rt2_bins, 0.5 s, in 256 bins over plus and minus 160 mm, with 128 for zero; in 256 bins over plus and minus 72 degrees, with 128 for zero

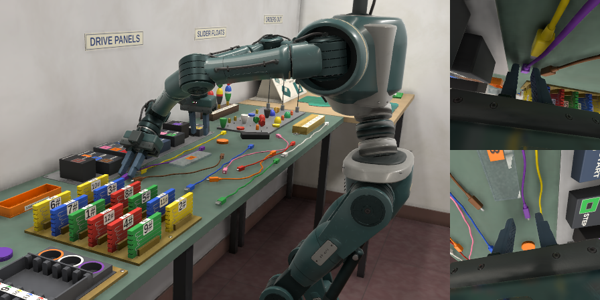R 513 -30 874, 0 -16 -99, 100 4 0, 34. L 556 317 819, 3 70 -71, -100 5 1, 21. Base. Camera -245 1430 1282, 40 -88 -28, -90 -42 4

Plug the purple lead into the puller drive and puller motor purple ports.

0 128 128 128 128 128 128 177 129 129 124 128 128 128 207 128 128 128
